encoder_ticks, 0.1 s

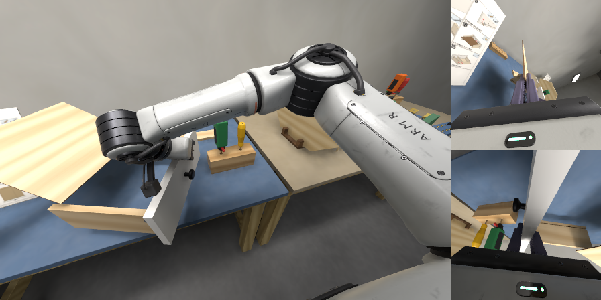R joints 107 2 -102 95 -112 96 113, 532 -12 149, 61 -28 -75, 38 92 -3, 19. L joints 81 85 -85 73 -6 58 158, 565 442 252, 68 -72 -13, -18 -35 92, 4. Torso joints 289. Base. Camera 153 -26 469, 73 -23 -64, -30 -95 0
3266,2075,886,3124,779,3136,3328,19,2971,3010,1081,2879,1976,2706,3848,4,289,0,0,2048

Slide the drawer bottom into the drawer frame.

3267,2084,894,3132,781,3132,3333,0,2967,3012,1081,2881,1989,2706,3841,0,290,-54,0,2047
